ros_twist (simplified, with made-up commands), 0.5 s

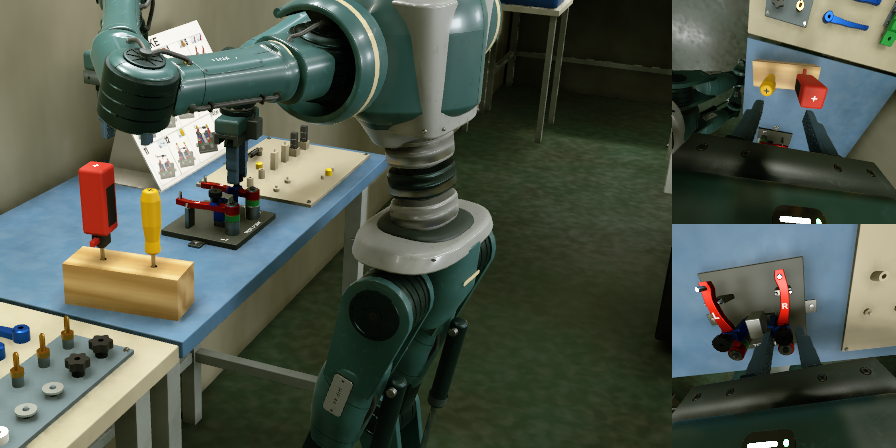R 380 -38 87, 0 0 -100, 26 -97 0, 31. L 312 330 274, 0 0 -100, 99 17 0, 56. Base. Camera -663 1384 734, 46 -80 -39, -86 -52 4

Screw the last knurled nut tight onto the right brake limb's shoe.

right_twist: {linear: {x: -0.002, y: 0.000, z: 0.000}, angular: {x: 0.01, y: 0.00, z: 1.03}}
right_gripper: {position: 0.031}
left_twist: {linear: {x: 0.000, y: 0.000, z: 0.000}, angular: {x: 0.00, y: 0.00, z: 0.00}}
left_gripper: {position: 0.056}
cmd_vel: {linear: {x: 0.000, y: 0.000}, angular: {z: 0.000}}
